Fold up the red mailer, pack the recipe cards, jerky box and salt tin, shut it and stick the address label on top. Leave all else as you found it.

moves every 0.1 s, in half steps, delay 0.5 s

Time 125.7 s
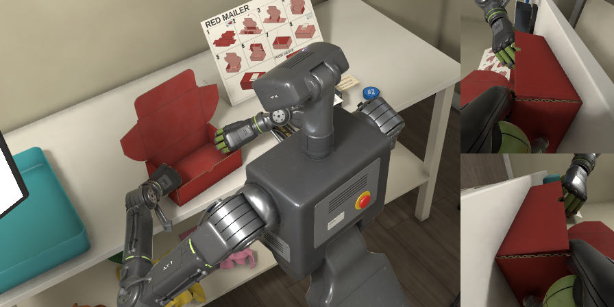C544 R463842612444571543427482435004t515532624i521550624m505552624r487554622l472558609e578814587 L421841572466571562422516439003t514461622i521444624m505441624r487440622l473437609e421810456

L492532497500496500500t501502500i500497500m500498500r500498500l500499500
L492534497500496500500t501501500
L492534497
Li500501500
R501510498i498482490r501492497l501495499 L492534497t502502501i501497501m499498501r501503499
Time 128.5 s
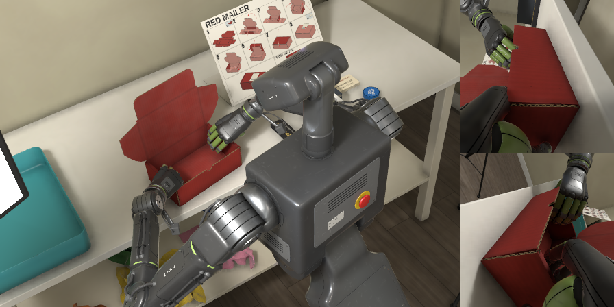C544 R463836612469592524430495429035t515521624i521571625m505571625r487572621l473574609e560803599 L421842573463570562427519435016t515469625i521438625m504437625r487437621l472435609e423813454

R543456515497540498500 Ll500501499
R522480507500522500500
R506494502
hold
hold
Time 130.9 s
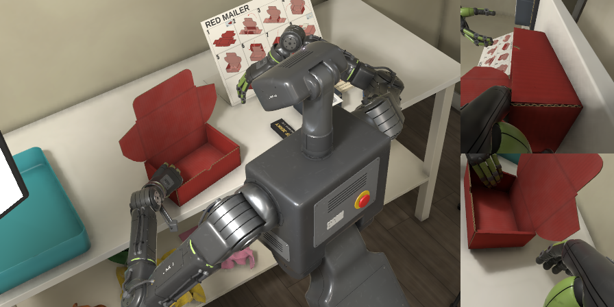C544 R499810635500600500400500509085t515496624i521597625m504597625r487598621l472598606e585788604 L421841573469579553424513436034t515478625i521429625m504429625r487428621l473426609e419809460

R592504567501544498500 L470408458477444477500
R590506566501542498500 L467426446489444488500
R589512565500540500500 L472448452496454495500
R588520567500538500500 L481470470499470497500
R586530569501534498500 L492486487500486500500
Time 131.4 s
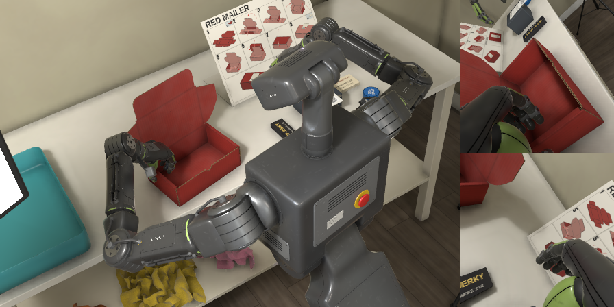C544 R523813656500600500412500548086t515496624i521597625m504597625r487598621l472598606e602782599 L419822571495600505432501427034t515478625i521429625m504429625r487428621l473426609e410794481

R583542564501528498500
R575550556501520498500
R562546547501514498500
R545536533501510498500
R526522518501506498500
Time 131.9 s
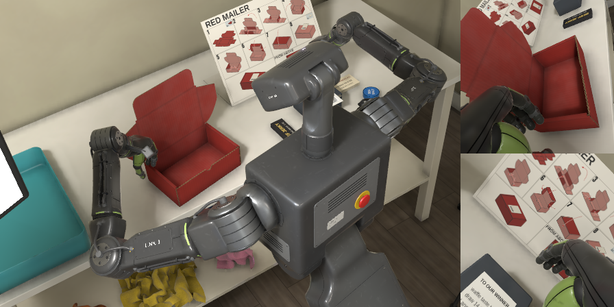C544 R547817675499600499436500577086t515496624i521597625m504597625r487598622l472598606e607779597 L413810561500600500462500408034t515478625i521429625m504429625r487428621l473426609e406789471

R510508507
hold
R499496497
hold
hold
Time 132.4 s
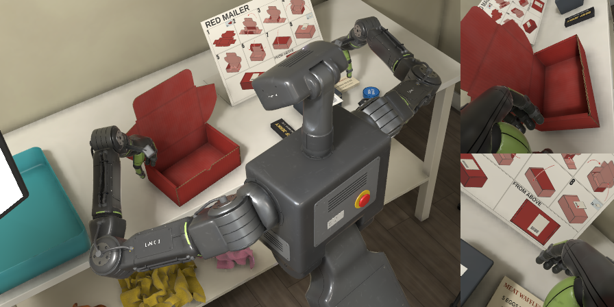C544 R562829687500600499446501584086t515496624i521597625m504597625r487598622l472598606e603782598 L413810561500600500461500408034t515478625i521429625m504429625r487428621l473426609e406789471

hold
R499494497 L498498496
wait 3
R503526492502502501500e506502495
R508554488t500503500i500498500r500496500l500497501
R508558488500502500500t500509501i500496501m500498500
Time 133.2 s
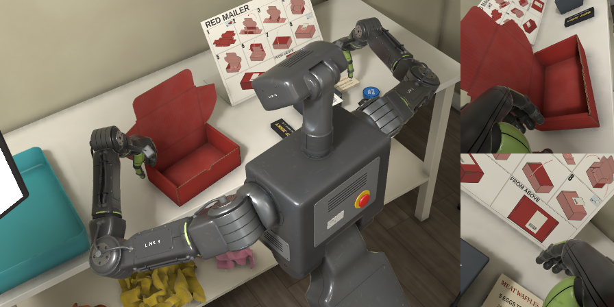C544 R562829688500600499447501584086t515496624i521597625m504597625r487598622l472598606e603782598 L413810561500600500461500408034t515478625i521429625m504429625r487428621l473426609e406789471

R504548491t500504500i500497500m500496500
R502540494t500510501i500495500
R501536496t500498500i500499500
R499522497
hold
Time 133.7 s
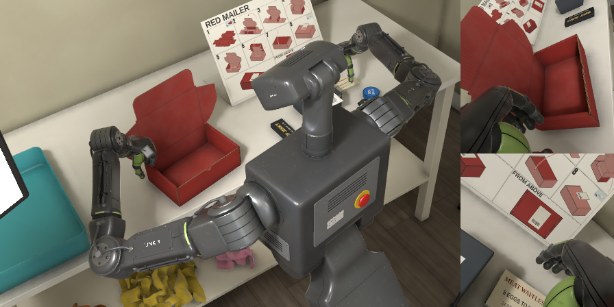C544 R564836686500600500447500585083t515498624i521596625m504597625r487596621l473595607e604784596 L413810561500600500461500408034t515478625i521429625m504429625r487428621l473426609e406789471

hold
Rt500505500i500496500m500494501r500494500l499494501
Rt500511500i500490500m500488501r500488500l499488501
Rt500511500i500490500m500488500r500488500l499490500
Rt500510500i500490500m500488500r500488500l499494499
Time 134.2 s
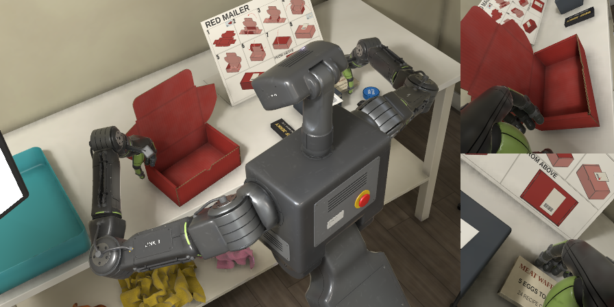C544 R564846686500600500448500585077t515501625i521593626m504593625r487594621l473591608e602788596 L413810561500600500461500408034t515478625i521429625m504429625r487428621l473426609e406789471

Rt500510500i500490500m500495500r500495500l500499499
Rt500503500i500499500m500499500r500499500l500501500
Rt500514498i500497499m500498499r500499500
Rt501523496i500491498m500495498r500497500
Rt501525495i500488498m500493498
